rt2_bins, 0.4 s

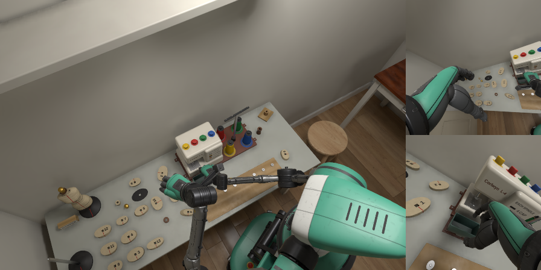R 558 -10 110, 13 9 -99, 90 -43 8, 38, tips 14 11 125, 16 84 125, 6 44 64, -10 42 56, -22 41 51. L 463 205 617, 0 0 -100, -100 0 0, 96, tips 15 12 123, 21 -106 124, 4 -106 125, -13 -107 122, -28 -104 102. Base. Camera 218 358 1507, 32 -36 -88, -79 -61 -4

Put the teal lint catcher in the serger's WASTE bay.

0 91 146 167 128 128 128 160 128 128 128 128 127 128 128 128 134 128 127 134 128 126 132 128 128 128 128 128 128 0 128 128 128 128 128 128 128 128 128 128 128 128 128 128 128 128 128 128
